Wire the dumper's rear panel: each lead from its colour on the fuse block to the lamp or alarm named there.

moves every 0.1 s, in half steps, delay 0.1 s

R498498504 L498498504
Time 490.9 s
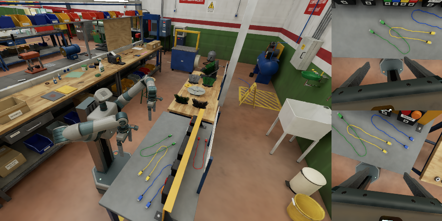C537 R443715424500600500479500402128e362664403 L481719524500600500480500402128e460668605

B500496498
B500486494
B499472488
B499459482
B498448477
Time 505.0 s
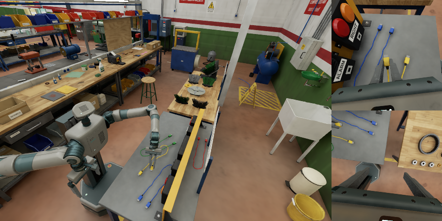C537 R405715358500600500463500407128e322664351 L491778431500586450400500500021e477716548

L546490563502452501500
L546494563500452500500e487472547
L546496563502452501500
L546496563500452500500
L546496563500452500500
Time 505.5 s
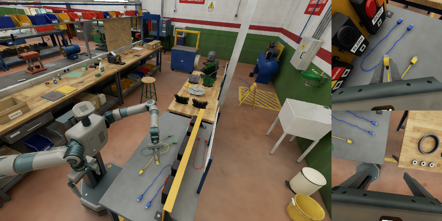C537 R405715358500600500463500407128e322664350 L501777443517587453406500466021e475711558

L545498564501452498500
L546498563501452498500
L546498563501452498500e490486524
L546496563500452500500e490484519
L546498563500452500500e491486518
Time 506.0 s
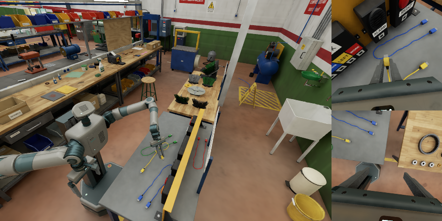C537 R405715358500600500463500407128e322664350 L509777455531586460421500439021e472708565

L549500562500452500500e493490512
L550504560502452501500e496494507
L551506558500452500500e498496499
L557510559500452500500e502502496
L564516559501454498500e504504493
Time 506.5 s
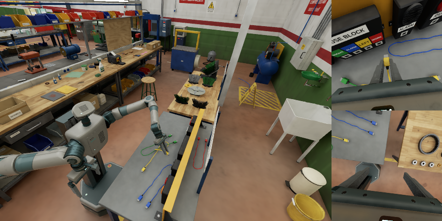C537 R405715358500600500463500407128e322664350 L520778467542587473447500415021e471706567

L571528549501462498500
L574542536501474498500
L560544518
L543536504
L523522499
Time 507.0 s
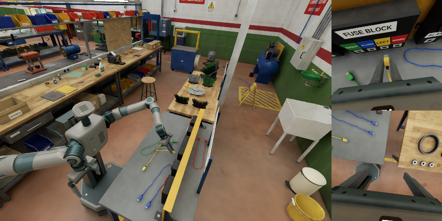C537 R405715358500600500463500407128e322664350 L534786474546587482463500407021e473711564

L510512498500500500500
L503504499
hold
hold
hold
L499498502
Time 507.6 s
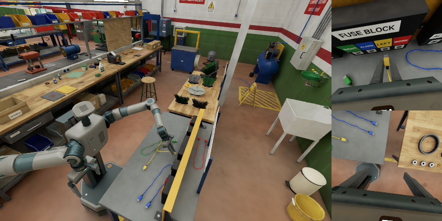C537 R405715358500600500463500407128e322664350 L536788473546587482463500407021e474712563

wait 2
L512498495
L526498489
L529500488498500499500
L523498490
L516498495
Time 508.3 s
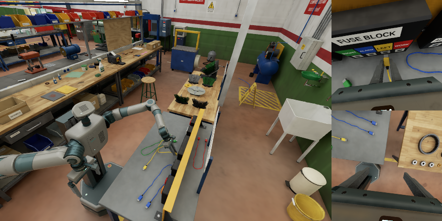C537 R405715358500600500463500407128e322664350 L540788471546587481463500407021e475713561

L514496496
L514498496
L516498495e504500480
L519498494
L523498492
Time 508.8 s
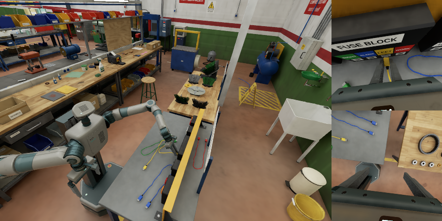C537 R405715358500600500463500407128e322664350 L543788470546587481463500407021e475713558

L523498492
L524498492
L522500493
hold
hold
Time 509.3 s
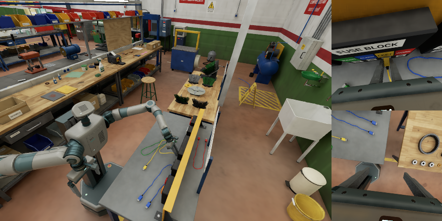C537 R405715358500600500463500407128e322664351 L544788470545588482463500407021e476714556

hold
L507500499
L501500503
L496500503
L494498503
hold
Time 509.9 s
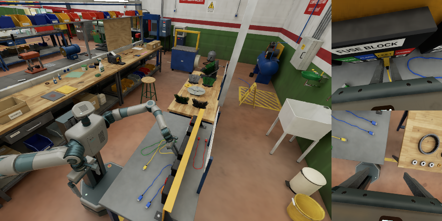C537 R405715358500600500463500407128e322664350 L544788470547587481463500407021e475713557

hold
L495498502500500500500
hold
hold
L497498501500500500500
hold
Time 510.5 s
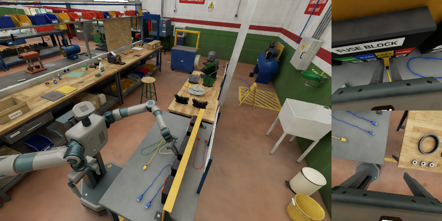C537 R405715358500600500463500407128e322664350 L544788470547586481463500407021e475713558

hold
hold
L499498502
hold
hold
hold
L499498502500500500515
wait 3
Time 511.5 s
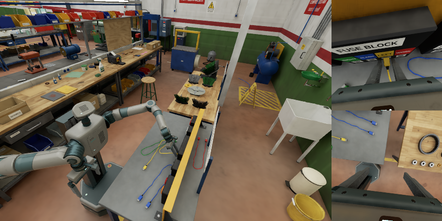C537 R405715358500600500463500407128e322664351 L544788470547586481463500407036e475714558

hold
L490488506
L479470509
L459450510500504500500
L438436506500510500500
L425442501500522500500
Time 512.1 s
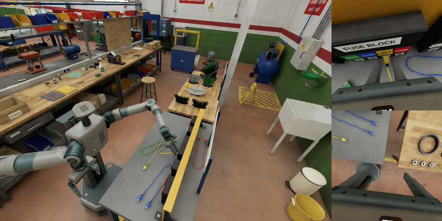C537 R405715358500600500463500407128e322664351 L537780471547586480460500408036e474710561

L424456494500534500500e484480539
L427474489501542503500e487492538
L433482485501546503500e489498533
L437490483499548502500e492508532
L437492483500548500500
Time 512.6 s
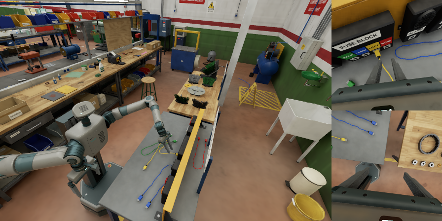C537 R405715358500600500463500407128e322664350 L523775468538586467435500424036e470708570

L438494481500548500500
L438496481500548500500
L438498481500548500500
L439500479499548502500
L438500481499548502500
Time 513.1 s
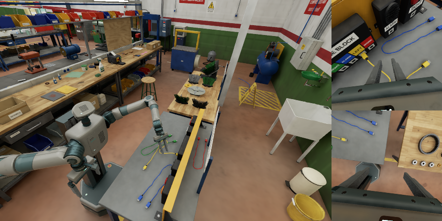C537 R405715358500600500463500407128e322664350 L510775464525587456413500451036e470711574

L438500481499548502500e503514504
L437500478500548500500
L437500478500548500500
L438502476500548500500
L440504477500548500500
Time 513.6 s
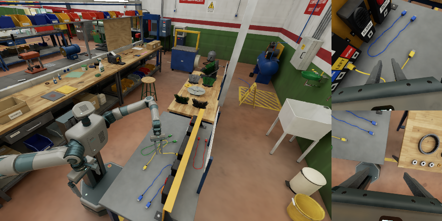C537 R405715358500600500463500407128e322664350 L498776459508587451401500484036e470714575

L440508477500548500500
L440508477500548500500
L440510477499548502500e513518475
L440510477499548502500
L441514476500548500500
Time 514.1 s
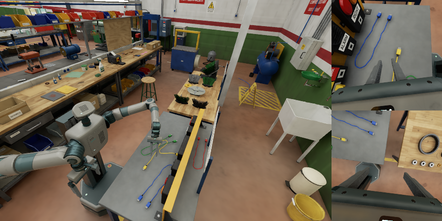C537 R405715358500600500463500407128e322664350 L486778454490587451402500519036e473717571

L442518472500548500500
L443526470500544500500
L443538466500538500500
L451542468500528500500
L463542472e511522465
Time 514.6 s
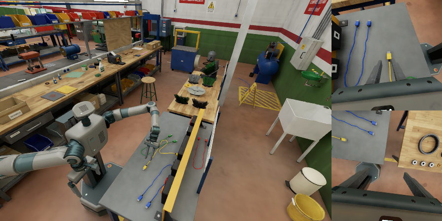C537 R405715358500600500463500407128e322664350 L475784448478587455410500544036e476723562

L478530482e507514479
L489518490e504508488
L495508497e502502492
hold
hold
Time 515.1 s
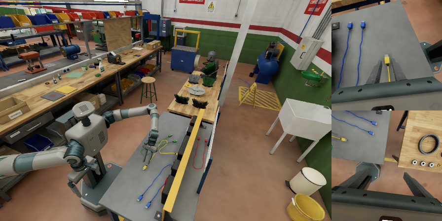C537 R405715358500600500463500407128e322664351 L473789445477587456411500546036e477724559

hold
hold
L493510492
L490524484498500499500
L488544480
L491556486
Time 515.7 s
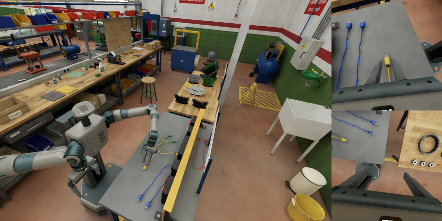C537 R405715358500600500463500407128e322664351 L472792443477587456411500546036e478726557

L494556495
L496544498
L497528501
hold
L499504502
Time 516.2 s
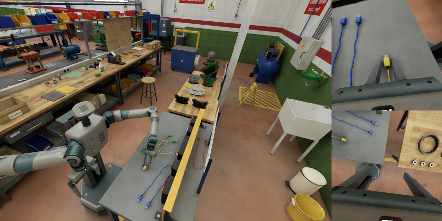C537 R405715358500600500463500407128e322664351 L471801442477587455411500547036e479731556

hold
L499498502500500500464
L499498502
hold
hold
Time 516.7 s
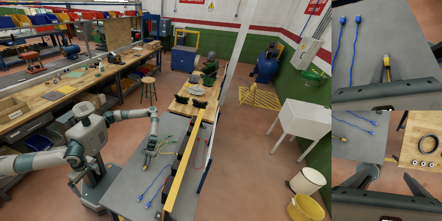C537 R405715358500600500463500407128e322664350 L471801442477587456411500547021e479731556

L499494502
L499478502
L500454504e497474501
L503424511500498500500e493458512
L511404522500494500500e490450524
L529402544500486500500e484454548
